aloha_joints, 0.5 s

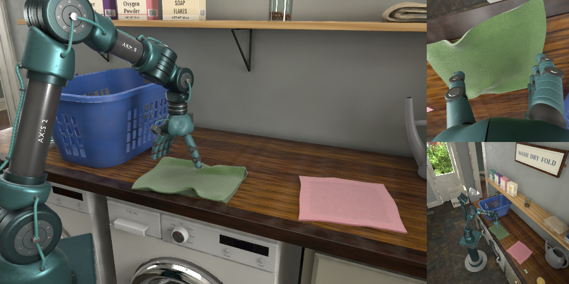R joints -27 14 110 -2 56 -96, 433 218 1000, -1 1 -100, -57 82 2, 126, tips 0 -76 144, 35 74 147, 12 73 147, -12 74 147, -35 74 147. Camera 184 -734 1418, 34 87 -35, 93 -36 0
[-0.474, 0.249, 1.924, -0.027, 0.975, -1.684, 1.00, 0.000, -0.076, 0.144, 0.035, 0.074, 0.147, 0.012, 0.073, 0.147, -0.012, 0.074, 0.147, -0.035, 0.074, 0.147]

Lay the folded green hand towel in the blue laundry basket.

[-0.535, 0.285, 1.941, -0.026, 0.922, -1.853, 1.00, 0.000, -0.076, 0.144, 0.035, 0.074, 0.147, 0.012, 0.074, 0.146, -0.012, 0.074, 0.147, -0.035, 0.074, 0.146]
